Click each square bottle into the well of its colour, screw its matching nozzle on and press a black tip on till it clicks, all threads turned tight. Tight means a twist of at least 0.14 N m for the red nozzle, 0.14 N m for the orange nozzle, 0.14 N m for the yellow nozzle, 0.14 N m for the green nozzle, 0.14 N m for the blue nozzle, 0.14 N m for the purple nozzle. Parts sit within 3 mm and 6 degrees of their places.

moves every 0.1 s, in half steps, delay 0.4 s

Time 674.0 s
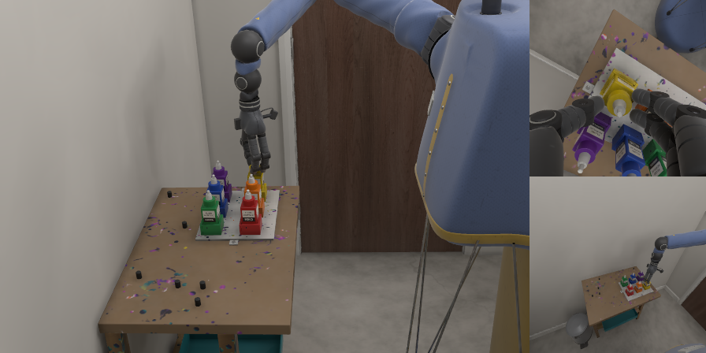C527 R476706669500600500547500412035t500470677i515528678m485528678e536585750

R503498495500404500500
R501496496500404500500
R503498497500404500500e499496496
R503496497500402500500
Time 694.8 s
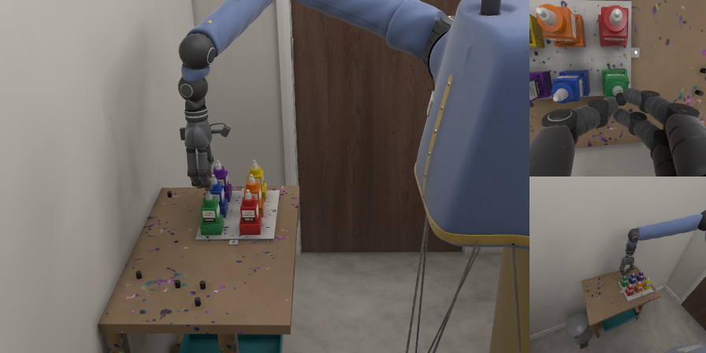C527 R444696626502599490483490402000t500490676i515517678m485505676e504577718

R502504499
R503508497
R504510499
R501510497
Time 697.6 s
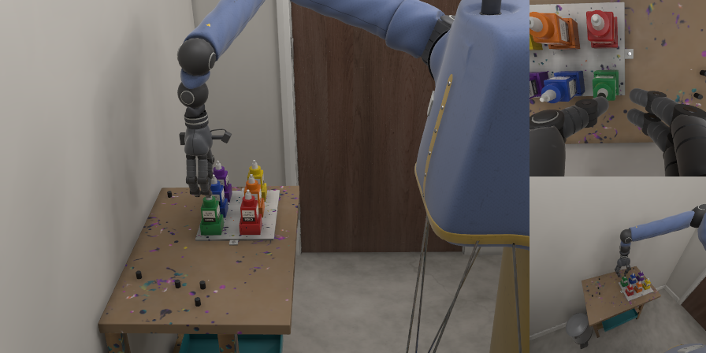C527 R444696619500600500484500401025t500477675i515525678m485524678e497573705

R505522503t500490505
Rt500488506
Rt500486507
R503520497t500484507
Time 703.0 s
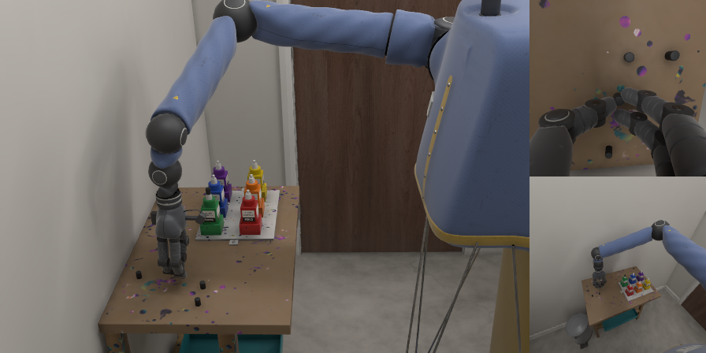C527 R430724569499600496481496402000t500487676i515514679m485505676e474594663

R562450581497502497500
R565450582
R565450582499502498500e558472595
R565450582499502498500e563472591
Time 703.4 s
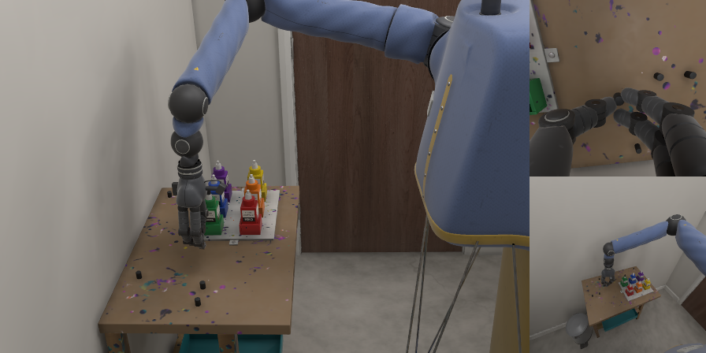C527 R444712588499600493479493402000t500487676i515514679m485505676e484584689

R562450581499502496500e568476592
R558456576e566488586
R553466565499500498500e561490573
R538484546499500498500
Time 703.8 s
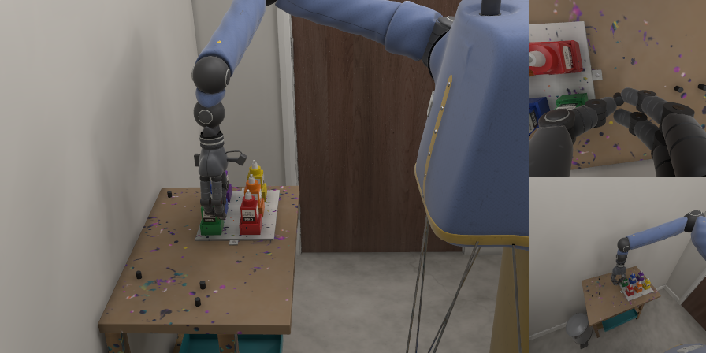C527 R457702605499600491478491403000t500487676i515514679m485505676e497578709

R524500530
R513510513
R508512504
R504506499
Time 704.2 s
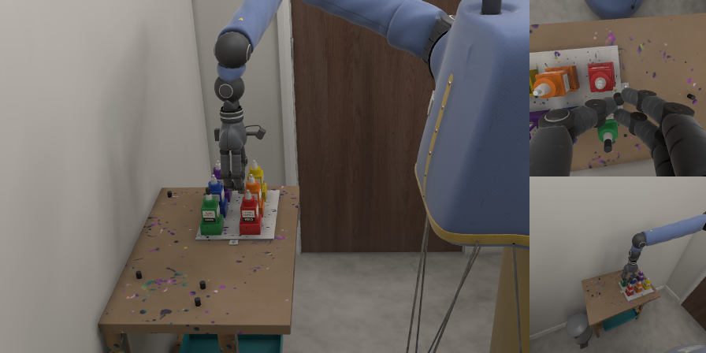C527 R469694621500599490477490403000t500487676i515513679m485505676e510576725

hold
hold
R502498499499502498500
R501500497
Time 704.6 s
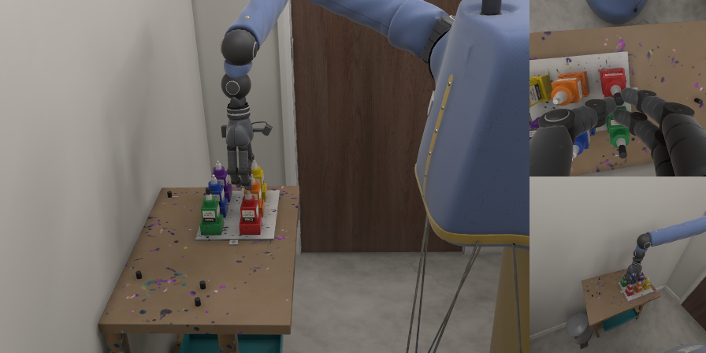C527 R471696624501599490477490403000t500487676i515514679m485505676e511577726

R501504497501500497500
R501508497t500506498i500488495
R501510497
R501510497
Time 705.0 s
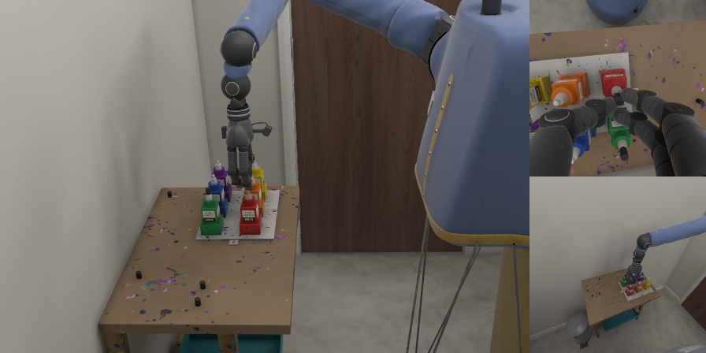C527 R471696624501599490476490403000t500487676i515514679m485505676e511578727

hold
hold
hold
R504498499t500504499i500494498
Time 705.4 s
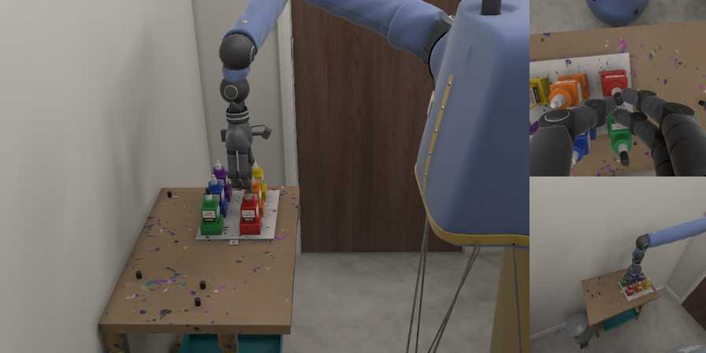C527 R471699624503599490477491403000t500486677i515513679m485505676e510579726

Rt500501500i500499500
Rt500498500i500502500m500502500
R501494497t500497500i500502500m500503500
R501486497t500496499i500503499m500505500
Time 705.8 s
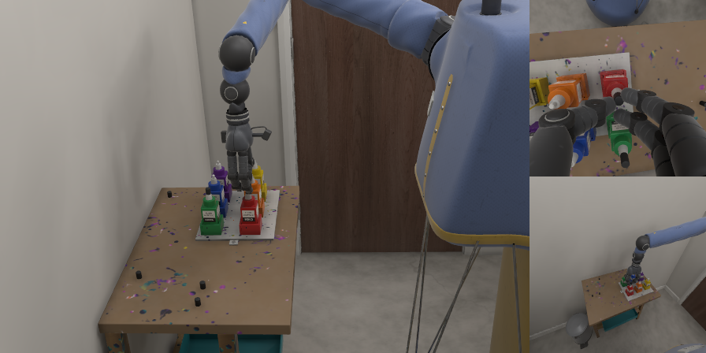C527 R471699624502599490476491403000t500486677i515513679m485505676e509579726

R501478496t500492500i500507499m500511501
R501476485503500501500t500490500i500510499m500515502
R502478474507500502500i500508499m500513502e481474466
R503484463511500503500t500496500i500504500m500509502
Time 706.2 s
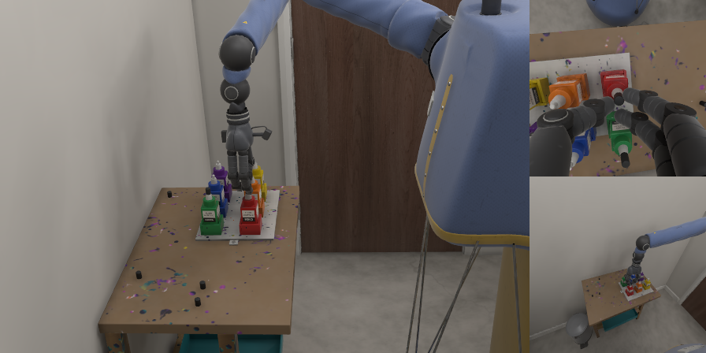C527 R471698624502599490476491403006t500484677i515516679m485508675e510579726

R502492461513500502500
R503498470511500503500
R502500480507500502500
Rm500501500
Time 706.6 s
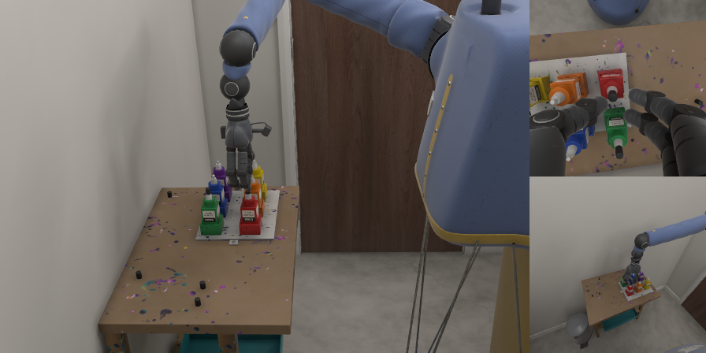C527 R471694620501600494476495403027t500474677i515525678m485522678e506574719

R504502499
R503506501
R503510503
R504512505
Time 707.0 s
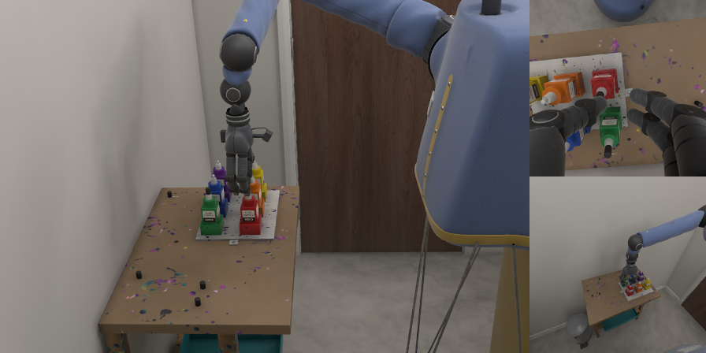C527 R471695616500600500476500403028t500474677i515525678m485524678e501572712

R506518506
R506522506t500497502
R506526506t500495503
Rt500492504
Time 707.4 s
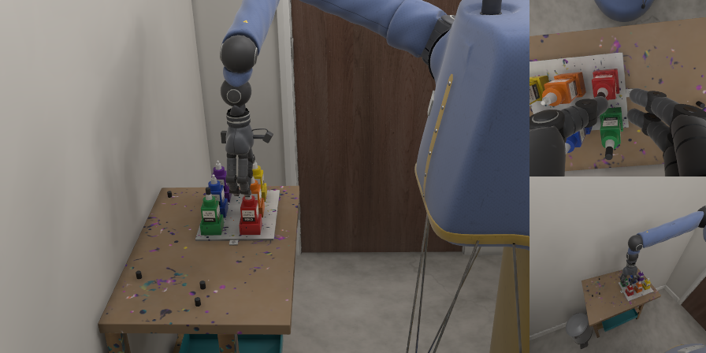C527 R471695616500600500476500403026t500476676i515525678m485524678e501573712

Rt500490505
Rt500487505
Rt500486506
R503520497t500484506
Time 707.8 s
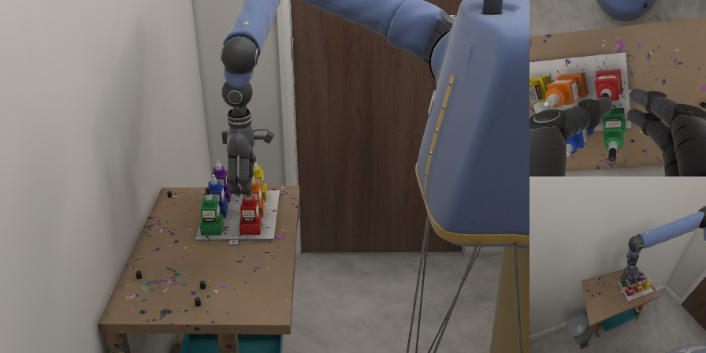C527 R472696618500600501476501403021t500481673i515525678m485524678e501573713

R500514487t500483507
R497506478t500483507
R497498478t500484506
R499492484e503496501
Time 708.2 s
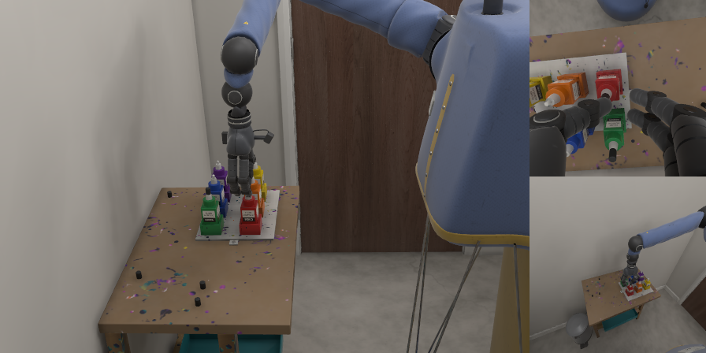C527 R472696618500600501476501403022t500480674i515525678m485524678e501573712

R498484486496502501500t500492502
R494478481496504501500t500497500
R486490464498508501500t500508497
R476510445498512501500t500511497
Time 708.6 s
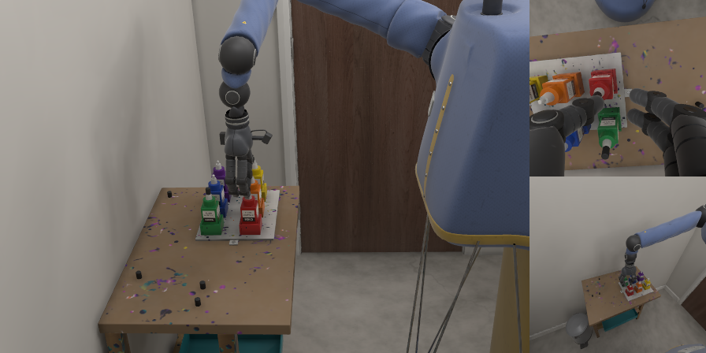C527 R470695614501600501476501403036t500466680i515525678m485524678e499572709

R466530429498516501500t500509497
R462540422498518501500t500505498e453530433
R462544422499518503500
R462542422499520503500
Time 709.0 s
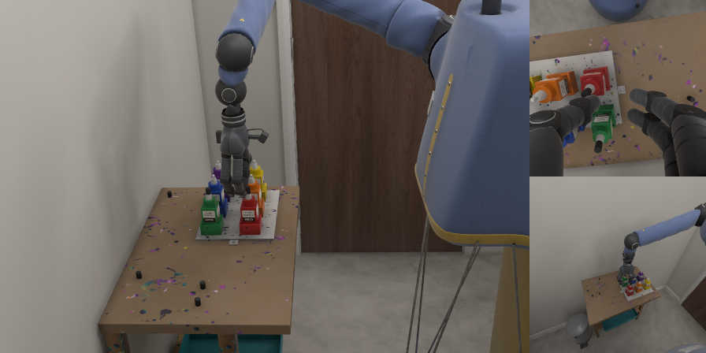C527 R468693609500600500472500404036t500467679i515525678m485524678e498571707

R462542422497520503500
R461544420497520503500e461544433
R461544420497518503500e464542430
R459542419499518503500e467540425
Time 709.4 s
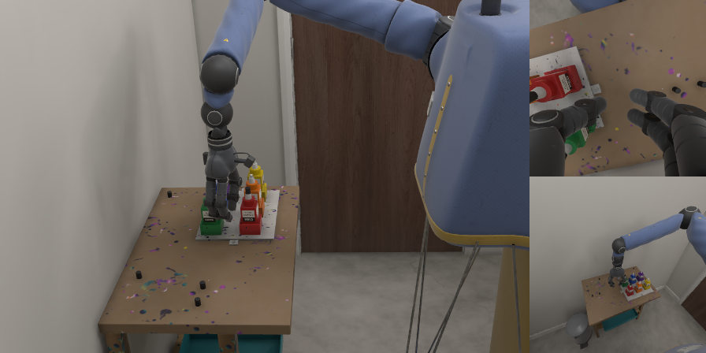C527 R458703591500600499458499409028t500474677i515525678m485524678e486578689

R461546420499520503500e470546426
R463546426497518503500e474548433
R474542445497514503500
R485536467499508503500
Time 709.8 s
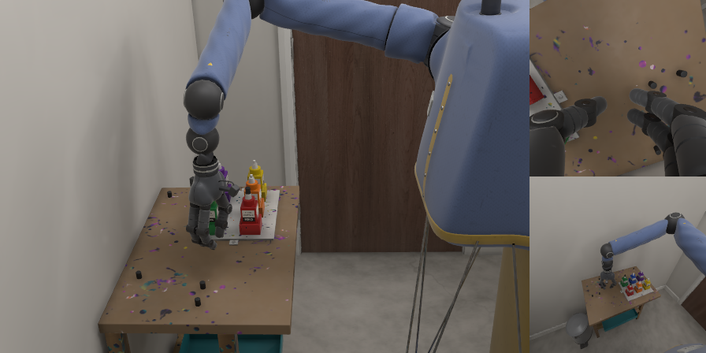C527 R451711577499600498447498415028t500474676i515525678m485524678e480585677

R495528485
R499520492
hold
R501502497
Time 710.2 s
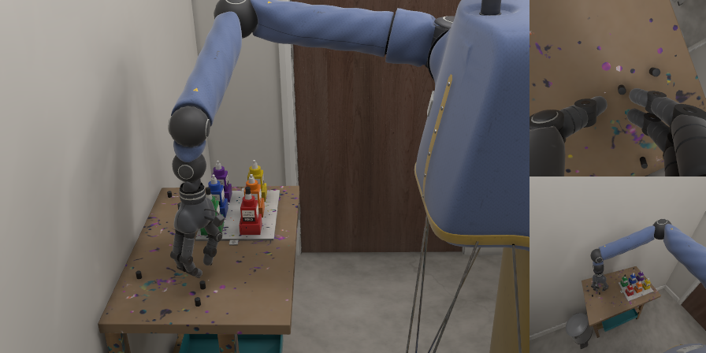C527 R443722563499600497437497422028t500474676i515525678m485524678e474595661

hold
hold
R503514501t500504500i500495500m500495500
R503528501t500505500i500494500
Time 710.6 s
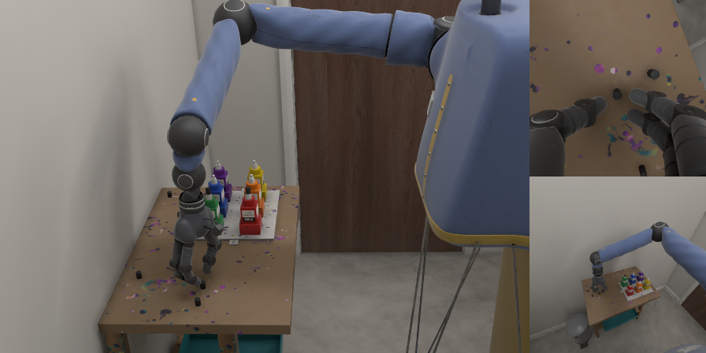C527 R443725562498600497437496422028t500474676i515525678m485524678e473597660

R501530502m500495500
R502518499t500505500i500494500m500494500
Rt500505500i500494500m500495500
Rt500505500i500494500m500494500
Rt500505500i500494500m500494500
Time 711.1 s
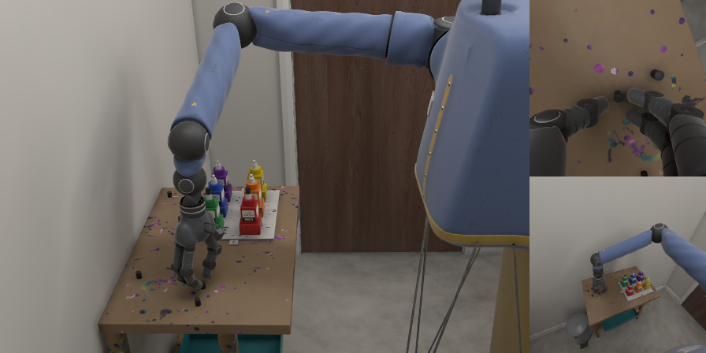C527 R443729563498600497437496422021t500478676i515521678m485521678e473600660

R501498497t500505500i500494500m500494500
Rt500499500i500499500m500494500
Rt500501500i500498499m500498500
Rt500504498i500495498m500498499
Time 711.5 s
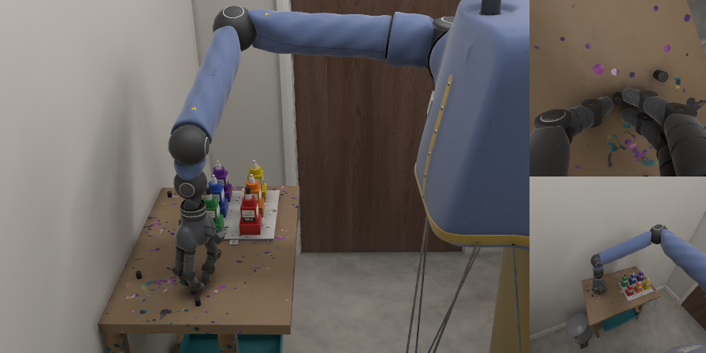C527 R443731563498600497437496422008t500484677i515514679m485514678e473601660

Rt500508497i500493497m500497498
Rt500510496i500491497m500495497
hold
hold
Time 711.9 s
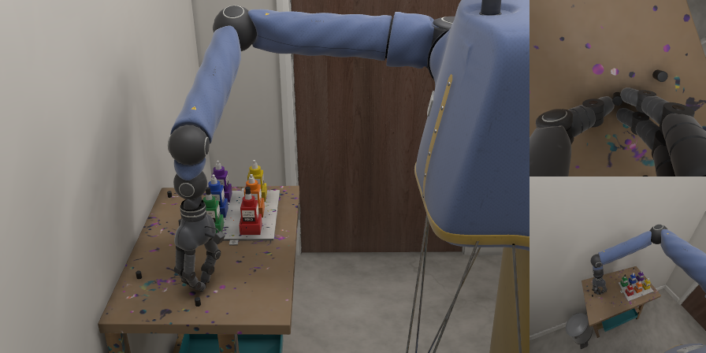C527 R443731563498600497437496422004t500484677i515513679m485509678e473601660

R501484504i500490496
R501470510t500506498e505480515
R502458525e509470529
R505452542500502500500e514466544
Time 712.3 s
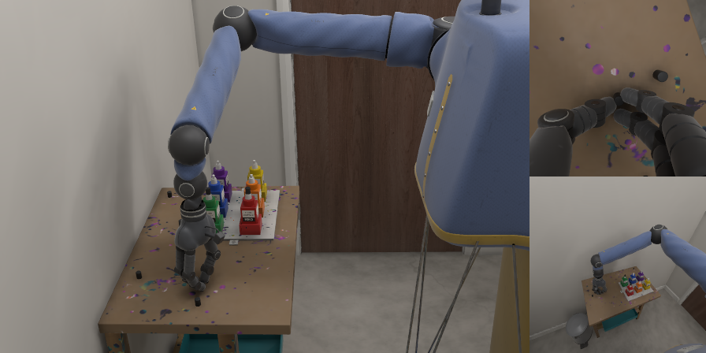C527 R443731563498600497437496422000t500487676i515513679m485505676e473601660

R504446564498502501500
R505446578
R503446587
R505446587500500500500e536468585
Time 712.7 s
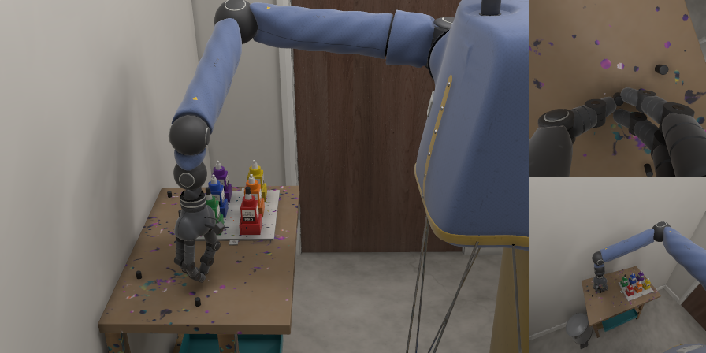C527 R443723568497600497437496423000t500487676i515513679m485505675e475595666

R505446587e540466584
R505446587497502499500e544468583
R504446585
R505448587
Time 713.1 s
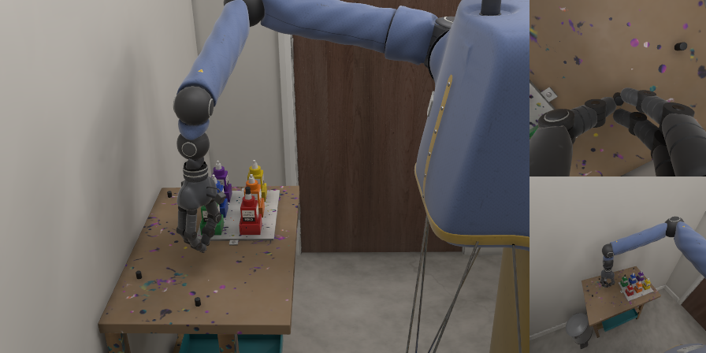C527 R444714584497600495437494423000t500487676i515513679m485505675e480590680

R505448587500500500500
R503448587e554476575
R504456589500500500500e555480571
R505468593500500500500e557490572
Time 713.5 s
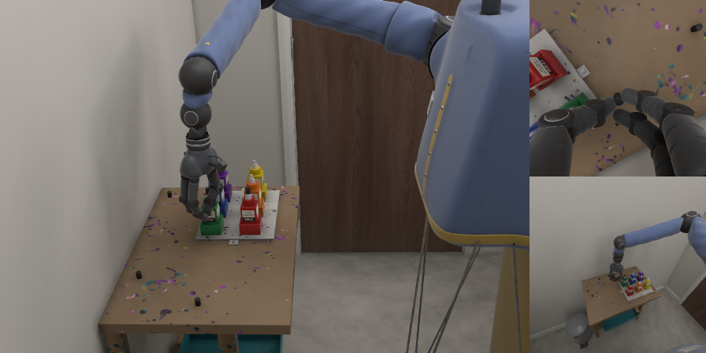C527 R444702602497600493436493424000t500487676i515513679m485505675e489583698

R504480597e558502574
R504490597498502501500e559508571
R505498593e555512564
R506504584e547516554
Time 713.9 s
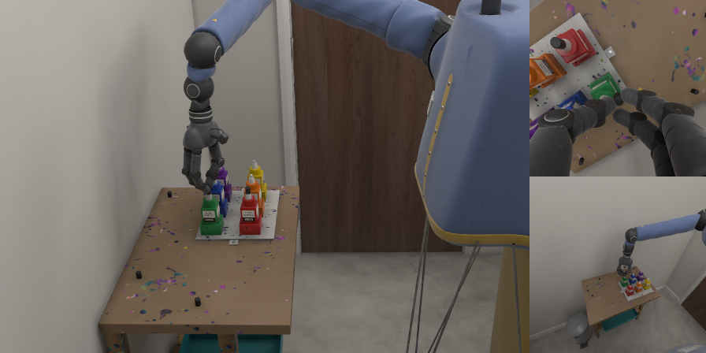C527 R445693624496600492436492424000t500487676i515513679m485505675e504577719

R505512559500500500500e534516539
R502516533
R502516512
R501512504
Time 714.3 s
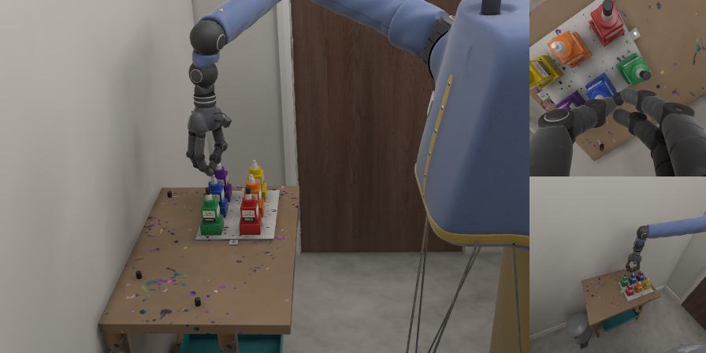C527 R446692645496599491435490424000t500487676i515513679m485505675e516579733

R502506499
hold
hold
R501498497499500498500
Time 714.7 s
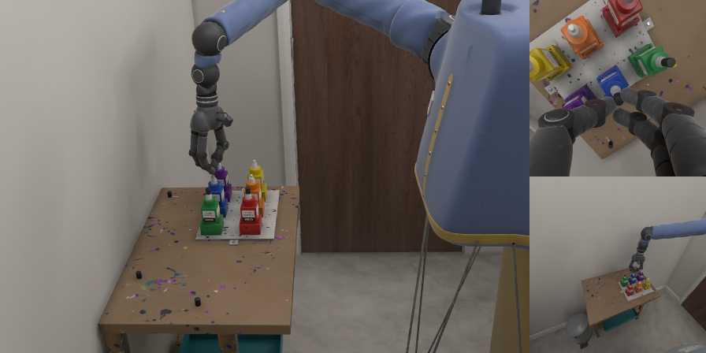C527 R446696649496599491435490424000t500487676i515513679m485505675e518581735

hold
R501504497499500498500
R501506497
R502510499
R502508499
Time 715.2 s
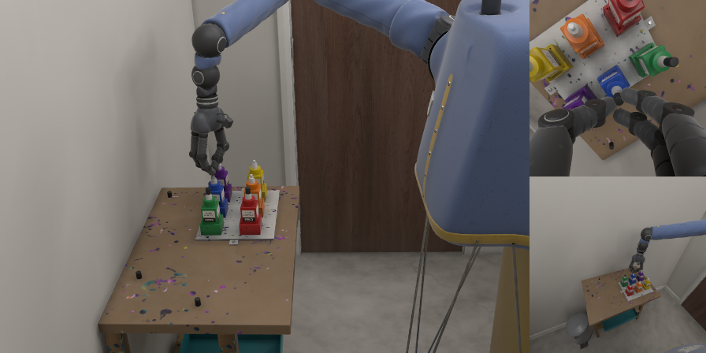C527 R446696650497599491435491424000t500487676i515513679m485505675e518581735

R503506497
R503500497
hold
hold
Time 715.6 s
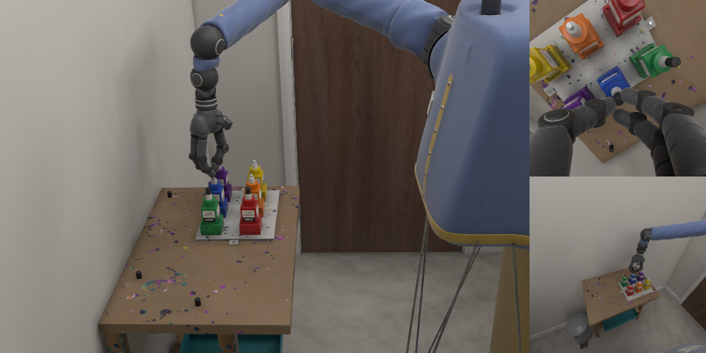C527 R446699650497599490435491424000t500487676i515513679m485505675e518583735

R501498497t500505498i500492497
R501500497t500502499i500497499
R501498497t500499500i500501500m500501500
R501494497t500498500i500502500m500503500
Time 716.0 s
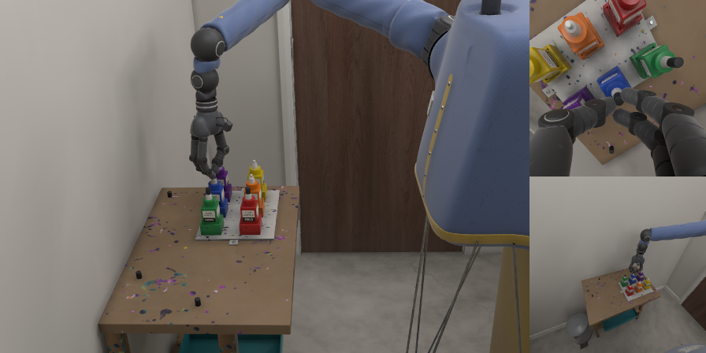C527 R446699650497599490435491424000t500487676i515513679m485505675e517583735

R501486497t500497500i500503500m500504500
R501478496t500496500i500504500m500505501
R498474488504500499500t500489500i500511499m500515502
R493478477508500498500t500491500i500509499m500515502
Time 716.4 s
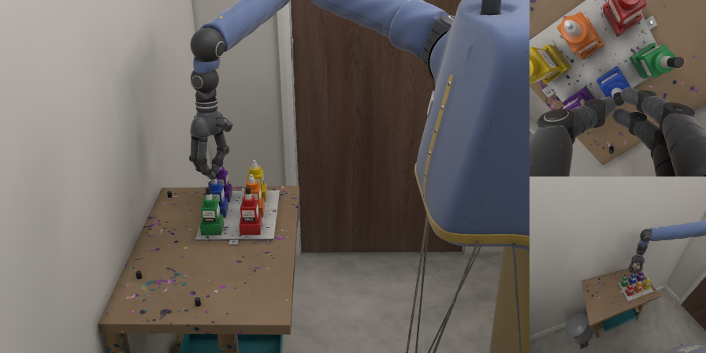C527 R446699650497599490435491424002t500486676i515515679m485505675e517583735

R487484466512500498500i500506499e459476450
R484492465514500498500m500507501
R489496472510500497500
R494500483506500498500
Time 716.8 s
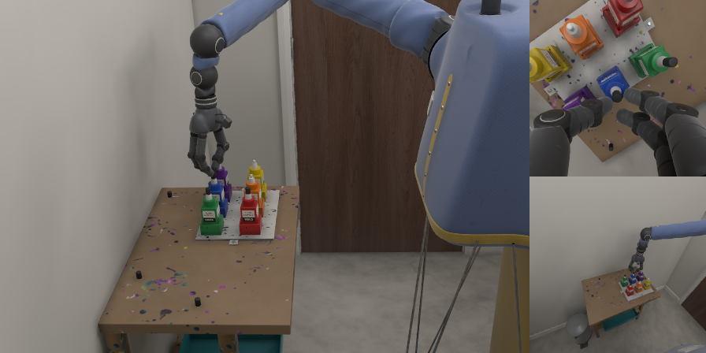C527 R445695648498600492435492424017t500478676i515521679m485514677e515580732

R500502494
R504502499
R504506501
R507508502
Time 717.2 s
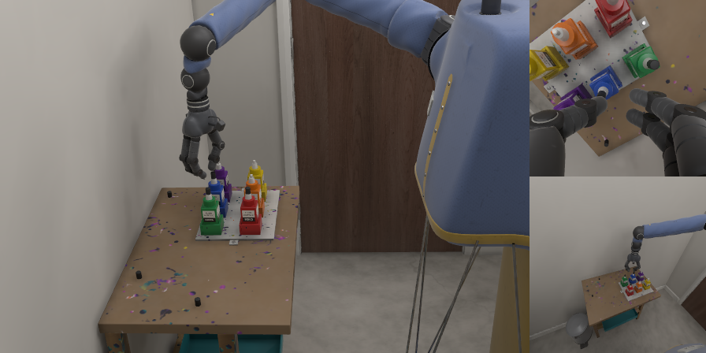C527 R442694643500600499435499424027t500474676i515525678m485524678e508577723

R508512504
R508518506t500498501
R508522506t500496502
R508526504t500494503
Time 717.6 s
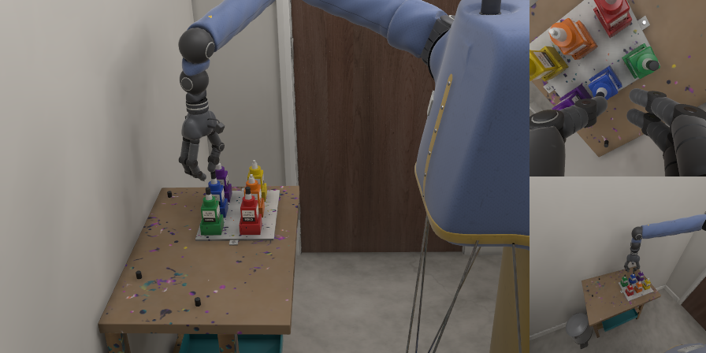C527 R443695643500600500435500424026t500475676i515525678m485524678e507577723

Rt500492504
Rt500489506
R504522499t500487506
Rt500486507
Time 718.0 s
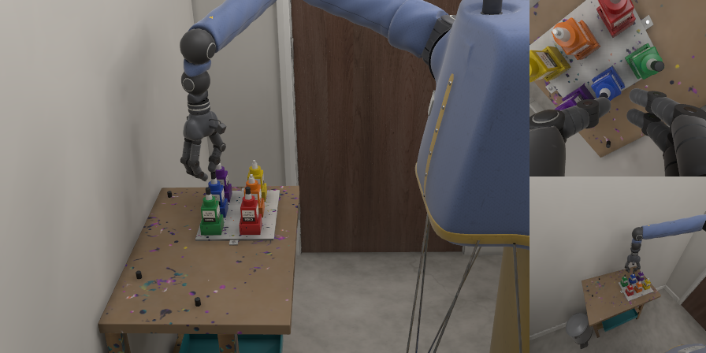C527 R444696644500600500435501424022t500480673i515525678m485524678e508578723

R504520499t500484507
R497514490t500483507
R490508482t500482507
R487500481t500483506
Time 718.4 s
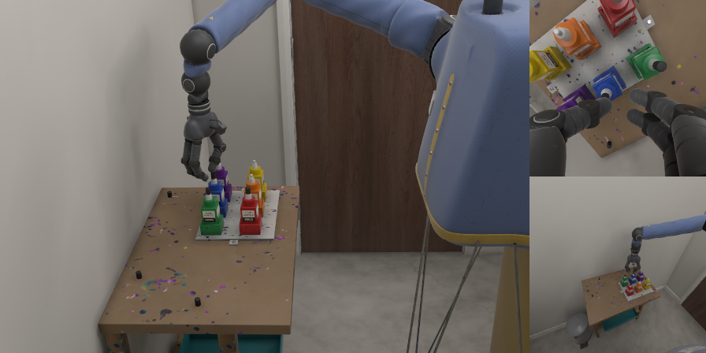C527 R444696644501600501435501424021t500481673i515525678m485524678e507578723

R493492485t500487504e498494494
R499484485t500492502e504474492
R504476480t500496500e503460484
R504474461t500508497e491470473
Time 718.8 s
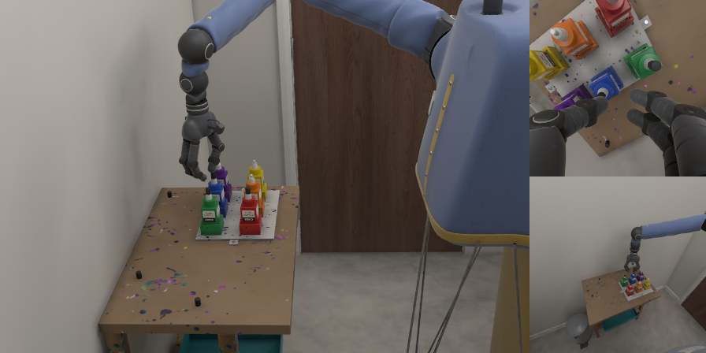C527 R442695642501600501435501424030t500471678i515525678m485524678e506578720

R502482436t500511496e477486463
R502498415t500510497e463502451
R502510403498502501500e456508443
R503518398e454512437
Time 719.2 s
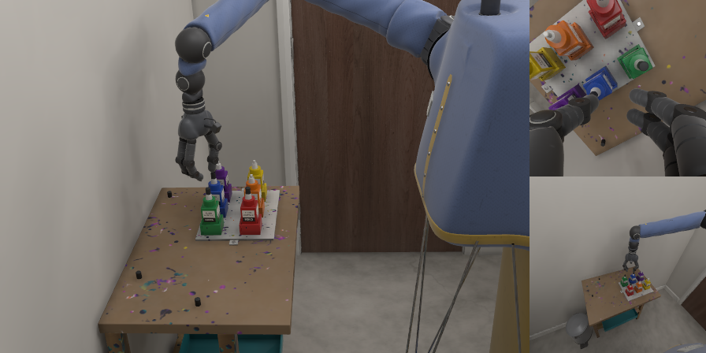C527 R441693639501600500435500424040t500462681i515525678m485524678e506572718

R503522398
R503528400499500503500
R504532402
R504534404499502503500e459526431
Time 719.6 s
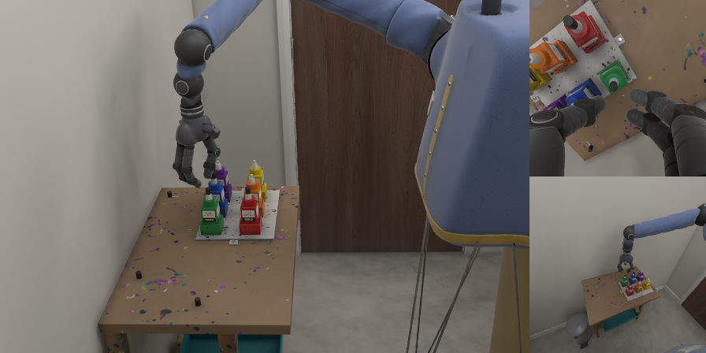C527 R441692623500600500435500424029t500473677i515525678m485524678e499570708

R504534402e459526427
R504534402e461530426
R504534402498500501500e464538428
R502534403e468536426
